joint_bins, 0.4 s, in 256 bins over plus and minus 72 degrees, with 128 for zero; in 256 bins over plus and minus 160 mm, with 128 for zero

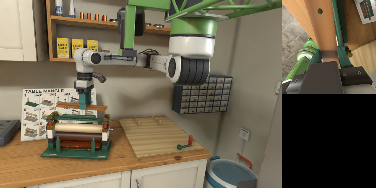R joints 4 90 -89 124 91 -91 48, 627 348 1161, 0 0 -100, 95 -31 0, 49. Torso joints 577. Base. Camera -210 300 1423, 94 -25 -23, -24 -97 6

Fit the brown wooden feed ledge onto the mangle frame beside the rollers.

120 122 117 121 117 135 122 106 121 128 128 128
